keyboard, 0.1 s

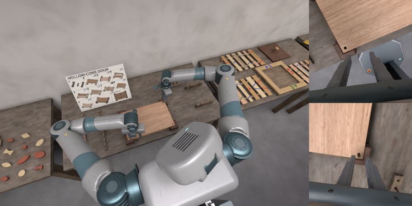R 93 987 643, 0 100 0, -33 0 94, 28. L -108 956 323, 0 100 0, 100 0 7, 49. Base. Camera 1904, 2 85 52, 100 -2 0

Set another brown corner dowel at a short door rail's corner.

R> d7 r6 w24 x1 L> s1
